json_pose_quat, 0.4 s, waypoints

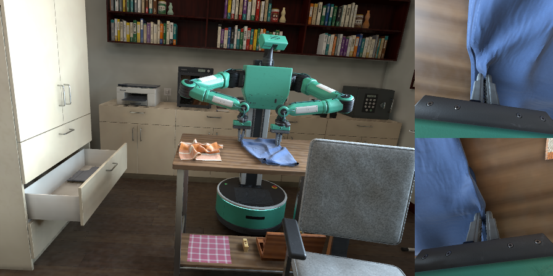R 395 -179 464, 1 0 -100, 1 -100 0, 9. L 440 49 463, 0 0 -100, 2 -100 0, 3. Base. Camera 2075 -377 909, -97 -1 -26, -3 100 6
{"right": {"position": [0.395, -0.179, 0.464], "rotation": [0.001, 1.000, 0.005, 0.003], "gripper": 0.009}, "left": {"position": [0.440, 0.049, 0.463], "rotation": [0.001, 1.000, 0.009, 0.000], "gripper": 0.003}, "base": [0.000, 0.000, 0.000]}

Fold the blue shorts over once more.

{"right": {"position": [0.395, -0.179, 0.461], "rotation": [0.001, 1.000, 0.006, 0.004], "gripper": 0.020}, "left": {"position": [0.440, 0.050, 0.461], "rotation": [0.002, 1.000, 0.007, 0.002], "gripper": 0.016}}
